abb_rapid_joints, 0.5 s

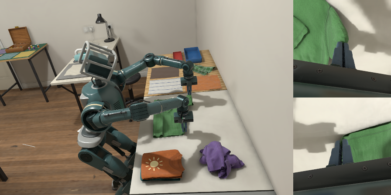R joints 113 23 -123 81 -64 71 -43, 532 -132 36, 1 1 -100, -100 -1 -1, 4. L joints 110 24 -113 61 112 -87 -56, 590 192 100, 1 0 -100, 100 1 1, 2. Torso joints 253. Base. Camera 519 -1228 950, -14 85 -51, 99 8 -14
T_ROB_R: MoveAbsJ [113.0,22.7,-123.5,80.9,-63.9,70.8,-42.9], vmax, fine, tool0;
T_ROB_R: g_MoveTo 4.0;
T_ROB_L: MoveAbsJ [109.6,24.1,-112.5,61.0,112.2,-86.5,-56.4], vmax, fine, tool0;
T_ROB_L: g_MoveTo 2.4;
Set_torso [252.5];
Set_base [0.0,0.0,0.0];

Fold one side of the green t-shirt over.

T_ROB_R: MoveAbsJ [115.2,24.2,-123.3,85.0,-63.9,71.1,-40.8], vmax, fine, tool0;
T_ROB_R: g_MoveTo 0.0;
T_ROB_L: MoveAbsJ [116.8,33.1,-110.8,80.7,112.8,-88.6,-46.0], vmax, fine, tool0;
T_ROB_L: g_MoveTo 5.8;
Set_base [0.0,-0.1,0.0];
